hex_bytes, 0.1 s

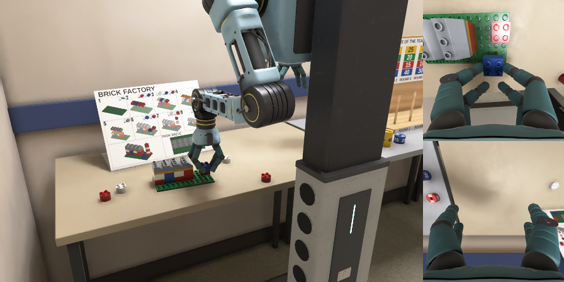R 294 254 1276, 0 100 0, -91 0 -42, 112, tips 19 -66 131, 19 66 131, -19 66 131, -19 -66 131. L -23 446 964, -1 100 -2, 96 1 29, 27, tips 19 21 131, 19 -22 131, -19 -15 129, -19 16 130. Base. Camera 510, -1 35 94, 100 2 0

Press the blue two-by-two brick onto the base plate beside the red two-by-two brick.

8008008008008008000008008008008008008008008008008008008008007FA849800800800E3C800800800800800800800800800800800800800800800
